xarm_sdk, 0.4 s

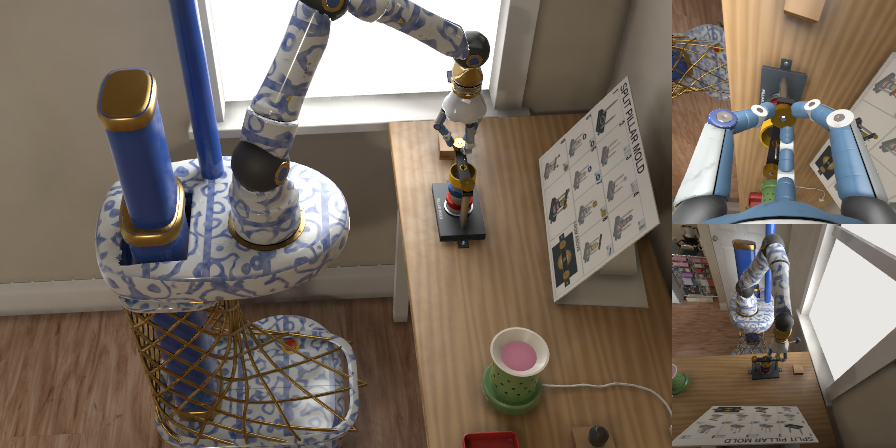R 480 175 164, 0 0 -100, 94 -33 0, 21, tips 0 -19 146, 16 8 145, -13 12 146. Base. Camera 180 -1242 1537, 1 66 -75, 100 -4 -2
arm.set_servo_cartesian([480.1, 175.2, 163.8, 180.0, 0.0, 70.6])
arm.set_gripper_position(126)
arm.move_thumb(0.0, -19.4, 145.7)
arm.move_index(16.5, 8.3, 145.5)
arm.move_middle(-12.9, 12.1, 145.7)
base.move(0.0, 0.0, 0.0)

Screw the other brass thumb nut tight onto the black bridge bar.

arm.set_servo_cartesian([477.9, 175.2, 165.3, 179.9, 0.1, 40.2])
arm.set_gripper_position(37)
arm.move_thumb(0.0, 7.8, 129.4)
arm.move_index(-16.9, -7.7, 120.4)
arm.move_middle(15.8, -16.0, 118.7)
base.move(-0.1, 0.0, 0.0)
